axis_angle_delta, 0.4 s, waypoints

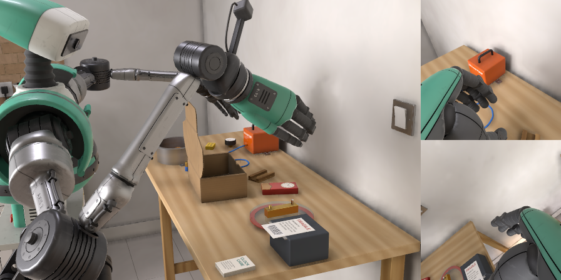R 439 -349 455, 36 82 -45, 77 -53 -35, 96, tips 15 -12 123, 21 106 124, 4 106 125, -13 107 122, -28 104 102. L 601 486 243, 52 -14 -84, -38 -92 -8, 38, tips 15 -21 124, 21 -73 125, 4 -74 125, -12 -74 122, -28 -76 109. Base. Camera 138 -1141 659, 21 93 -29, 97 -23 -4

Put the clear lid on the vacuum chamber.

right position: 0.0 0.0 0.0
left position: 1.3 -14.8 -1.8; rotation: 0.13 -0.19 0.97 11.7; gripper: 3.8; thumb: 0.0 0.0 0.0; index: 0.0 0.0 0.0; middle: 0.0 0.0 0.0; ring: 0.0 0.0 0.0; little: 0.0 0.0 0.0
base: 0.0 0.0 0.0
